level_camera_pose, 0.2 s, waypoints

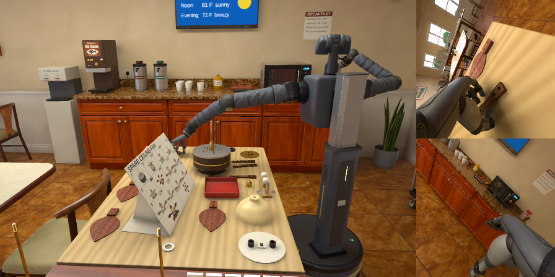R 909 262 2118, -4 99 17, -23 -17 96, 96, tips 15 -12 123, 21 106 124, 4 106 125, -13 107 122, -28 104 102. L -202 671 1675, -2 92 -38, 100 0 -6, 16, tips 17 -25 107, 17 -69 107, 6 -43 74, -10 -41 66, -21 -40 60. Base. Camera 1437, 0 32 95, 100 1 0
R727566780496599517477483596096t500500500i500500500m500500500r500500500l500500500 L450668669498592462600500494016t500500500i500500500m500500500r500500500l500500500 B500500500

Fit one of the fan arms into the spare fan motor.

L449670669498592462600500494016i499500500
